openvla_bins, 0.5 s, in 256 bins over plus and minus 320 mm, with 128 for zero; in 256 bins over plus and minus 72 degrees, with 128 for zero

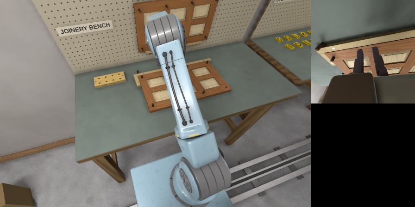R 19 -234 879, 0 59 81, 95 -25 19, 20. Base. Camera 634, 0 -59 -80

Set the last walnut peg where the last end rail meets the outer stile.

83 136 123 128 128 128 72 128 128 128
